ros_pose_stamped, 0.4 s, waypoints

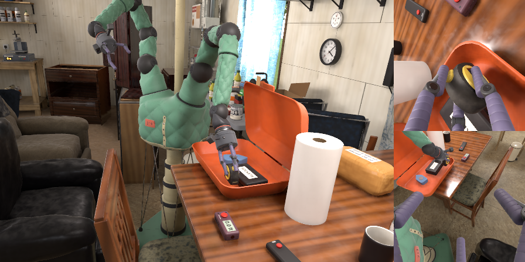R 378 -57 1351, 25 85 -47, 89 -1 46, 102. L 455 577 1009, 46 53 -71, 42 -84 -35, 38. Camera 1349 936 1497, -81 -47 -34, -52 86 4
right_pose: {position: {x: 0.3783, y: -0.0572, z: 1.3515}, orientation: {x: -0.523, y: -0.680, z: -0.479, w: 0.185}}
right_gripper: {position: 0.1018}
left_pose: {position: {x: 0.4547, y: 0.5772, z: 1.0089}, orientation: {x: -0.912, y: -0.152, z: -0.295, w: 0.242}}
left_gripper: {position: 0.0377}

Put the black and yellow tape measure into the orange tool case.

right_pose: {position: {x: 0.3781, y: -0.0571, z: 1.3515}, orientation: {x: -0.523, y: -0.680, z: -0.479, w: 0.185}}
left_pose: {position: {x: 0.4536, y: 0.5781, z: 0.9798}, orientation: {x: -0.912, y: -0.152, z: -0.295, w: 0.243}}
left_gripper: {position: 0.0289}
